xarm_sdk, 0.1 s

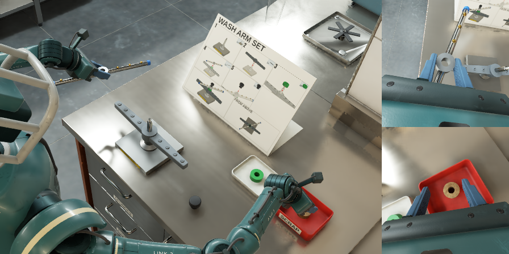R 703 -409 72, 64 -17 -75, -27 -96 -1, 66. L 506 283 198, 72 -9 -69, -13 -99 0, 35. Base. Camera -105 -645 1202, 50 43 -75, 72 -69 7
right.set_servo_cartesian([702.8, -409.2, 72.5, -179.3, -41.3, -16.0])
right.set_gripper_position(508)
left.set_servo_cartesian([506.5, 282.6, 198.3, 179.8, -46.4, -7.1])
left.set_gripper_position(267)
base.move(0.0, 0.0, 0.0)

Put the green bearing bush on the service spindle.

right.set_servo_cartesian([692.1, -368.9, 88.0, -178.6, -42.8, -12.9])
left.set_servo_cartesian([506.2, 282.7, 198.6, 179.8, -46.4, -7.1])
left.set_gripper_position(168)
